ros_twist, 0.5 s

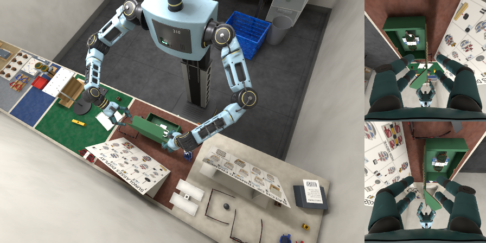R 533 -143 242, 5 57 -82, -100 0 -6, 42, tips 18 -29 131, 19 29 131, -19 29 131, -19 -29 131. L 530 150 240, 4 -58 -81, 100 -1 6, 41, tips 19 29 131, 19 -29 131, -19 -29 131, -19 29 131. Base. Camera 647 400 1112, -26 -25 -93, -46 88 -11

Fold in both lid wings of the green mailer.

right_twist: {linear: {x: 0.006, y: 0.002, z: -0.059}, angular: {x: 0.00, y: 0.01, z: 0.02}}
right_gripper: {position: 0.032}
right_thumb: {thumb_x: 0.000, thumb_y: 0.010, thumb_z: 0.000}
right_index: {index_x: 0.000, index_y: -0.009, index_z: -0.001}
right_middle: {middle_x: 0.000, middle_y: -0.009, middle_z: 0.000}
right_ring: {ring_x: 0.000, ring_y: 0.010, ring_z: 0.000}
left_twist: {linear: {x: 0.003, y: 0.002, z: -0.057}, angular: {x: 0.00, y: 0.02, z: 0.02}}
left_gripper: {position: 0.031}
left_thumb: {thumb_x: 0.000, thumb_y: -0.011, thumb_z: -0.001}
left_index: {index_x: 0.000, index_y: 0.011, index_z: 0.000}
left_middle: {middle_x: 0.000, middle_y: 0.010, middle_z: 0.000}
left_ring: {ring_x: 0.000, ring_y: -0.011, ring_z: 0.000}
cmd_vel: {linear: {x: 0.000, y: 0.000}, angular: {z: 0.000}}
